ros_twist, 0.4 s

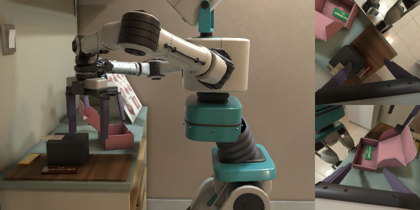R 451 -100 71, -29 55 -79, 89 46 0, 122. L 424 246 116, 0 0 -100, -88 48 0, 123. Base. Camera 104 1290 412, 10 -98 -19, -99 -10 1

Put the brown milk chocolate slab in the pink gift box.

right_twist: {linear: {x: 0.000, y: 0.000, z: 0.000}, angular: {x: 0.00, y: 0.00, z: 0.00}}
right_gripper: {position: 0.122}
left_twist: {linear: {x: 0.070, y: 0.063, z: 0.000}, angular: {x: 0.00, y: 0.00, z: 0.70}}
left_gripper: {position: 0.123}
cmd_vel: {linear: {x: 0.000, y: 0.000}, angular: {z: 0.000}}
